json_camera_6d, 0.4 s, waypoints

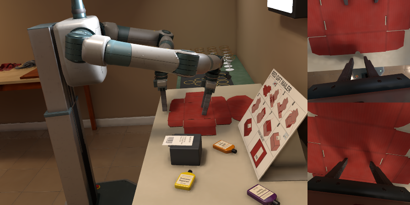R 265 35 1556, -15 91 38, -12 37 -92, 88. L 60 26 1603, 11 93 35, -4 36 -93, 40. Base. Camera 632, -11 -93 -36
{"right": {"position": [0.265, 0.035, 1.556], "rotation": [0.982, 0.181, -0.051, -0.115, 0.367, -0.923], "gripper": 0.088}, "left": {"position": [0.060, 0.026, 1.603], "rotation": [0.994, -0.084, -0.077, -0.042, 0.357, -0.933], "gripper": 0.040}, "base": [0.000, 0.000, 0.000]}

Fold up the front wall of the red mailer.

{"right": {"position": [0.263, 0.045, 1.559], "rotation": [0.981, 0.186, -0.047, -0.115, 0.371, -0.921], "gripper": 0.088}, "left": {"position": [0.068, 0.043, 1.609], "rotation": [0.994, -0.082, -0.076, -0.042, 0.358, -0.933], "gripper": 0.040}, "base": [0.000, 0.000, 0.000]}
